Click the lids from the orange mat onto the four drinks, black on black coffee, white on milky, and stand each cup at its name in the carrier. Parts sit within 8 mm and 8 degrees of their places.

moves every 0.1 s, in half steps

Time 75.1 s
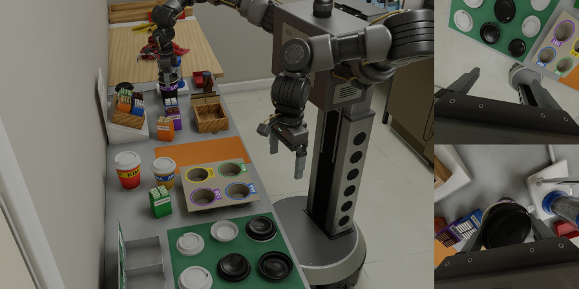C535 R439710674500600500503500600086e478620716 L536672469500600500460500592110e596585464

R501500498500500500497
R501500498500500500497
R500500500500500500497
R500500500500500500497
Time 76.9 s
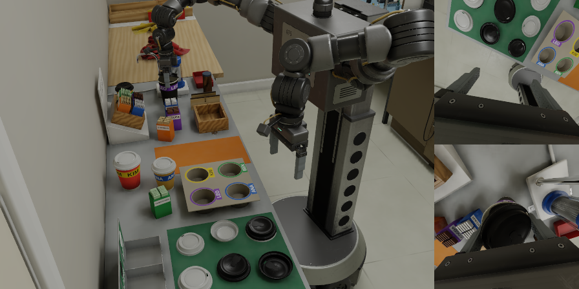C535 R439710673500600500503500600086e478620716 L536672469500600500460500592110e596585464

R500500500500500500497
R500500500500500500497
R500500500500500500497
R500500500500500500497
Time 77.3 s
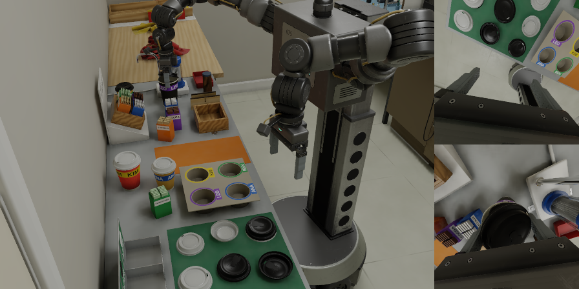C535 R439710674500600500503500600086e478620716 L536672469500600500460500592110e596585464

R500500500500500500497
R500500500500500500497
R500500500500500500497
R500498500500500500497
R501496498500500500497
R501492498500500500497
R501486498500500500497
R500480500500500500497
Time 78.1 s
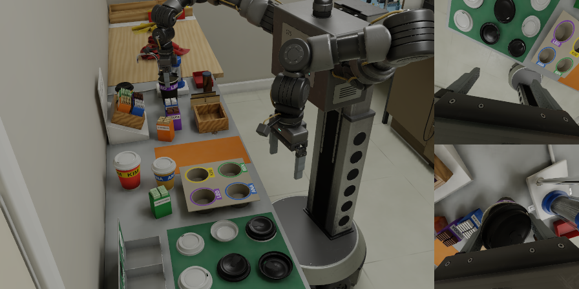C535 R439709673500600500503500600086e478620716 L536672469500600500460500592110e596585464

R500476500500500500497
R500476500499500502497
R502484501500500500497
R502492501500500500497
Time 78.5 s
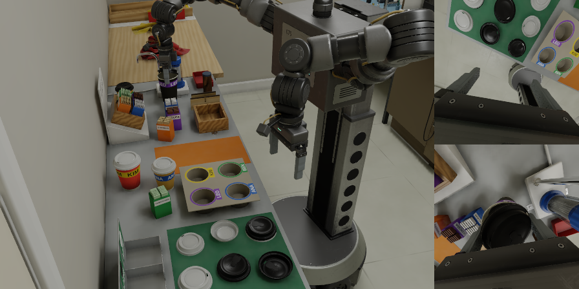C535 R439705674500600500503500600086e479619716 L536672469500600500460500592110e596585464

R501496498500500500497
R501498498500500500497
R501498498500500500497
R500496500500500500497
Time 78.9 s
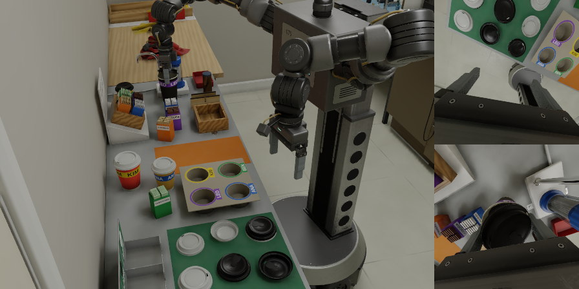C535 R439705673500600500503500600086e478619716 L536672469500600500460500592110e596585464

R500496500500500500497
R500496500500500500497
R502498501500500500497
R502498501500500500497
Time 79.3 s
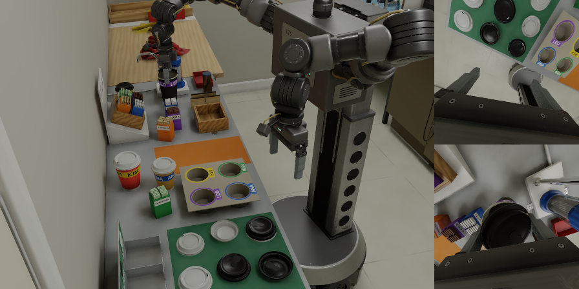C535 R439705673500600500503500600086e478618716 L536672469500600500460500592110e596585464

R502498501500500500497
R500498500499500502497
R500496500499500502497
R501496498500500500497
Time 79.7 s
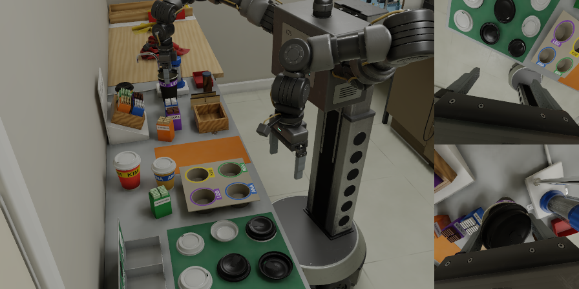C535 R439705674500600499503501600086e479619717 L536672469500600500460500592110e596585464

R501496498500500500497
R501498498500500500497
R502498501500500500497
R502498501500500500497
